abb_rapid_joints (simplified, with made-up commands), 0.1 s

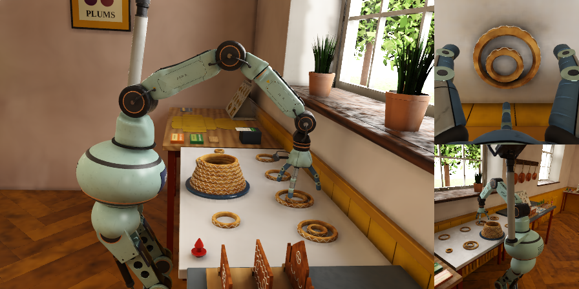R joints 13 49 78 2 47 -74, 568 -135 852, -1 0 -100, 50 87 0, 142, tips 0 -87 144, 75 43 144, -76 43 144. Torso joints 289. Base. Camera 134 -1335 1359, 10 96 -28, 99 -9 5
MoveAbsJ [12.9,49.1,77.8,2.1,47.1,-74.3], v10, fine, tool0;
g_MoveTo 142.1;
Set_thumb [0.0,-87.0,143.6];
Set_index [75.4,43.1,143.8];
Set_middle [-75.5,43.0,143.7];
Set_torso [289.1];
Set_base [0.0,0.0,0.0];

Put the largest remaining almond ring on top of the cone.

MoveAbsJ [12.8,49.7,77.8,2.1,46.3,-74.2], v30, fine, tool0;
Set_thumb [0.0,-87.7,143.9];
Set_index [76.3,43.3,143.8];
Set_middle [-75.9,43.7,143.2];
Set_base [-0.1,-0.2,0.0];
